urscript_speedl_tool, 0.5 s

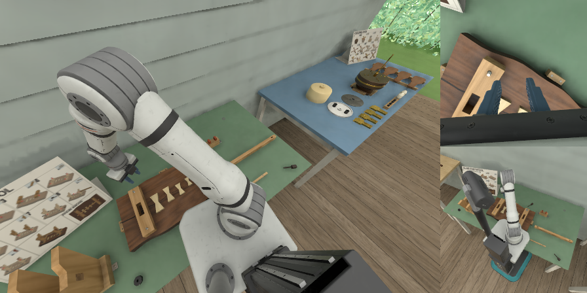R -399 634 284, -2 100 0, 30 1 95, 37. Base. Camera 777, 0 81 59, 100 0 0

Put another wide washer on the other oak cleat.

speedl(in_tool([-0.034, 0.088, -0.007, 0.00, 0.00, 0.02]), a=5)
rq_move(150)
set_base([0.002, 0.000, 0.000])
